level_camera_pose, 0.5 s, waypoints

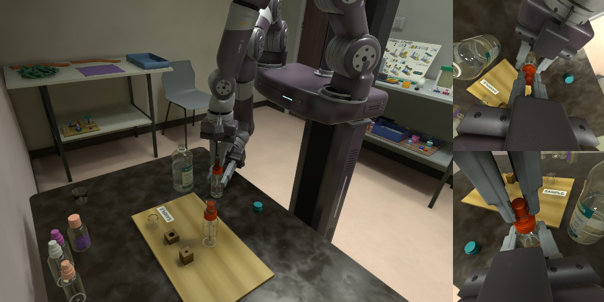R -8 482 694, -37 43 -82, -91 0 41, 36. L -8 413 694, -2 100 0, 98 2 -20, 15. Base. Camera 537, 2 48 88, 100 -4 0
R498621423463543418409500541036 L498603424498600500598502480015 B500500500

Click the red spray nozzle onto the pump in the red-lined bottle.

R498621424463544418409499541028 L498607423499600499598501480000
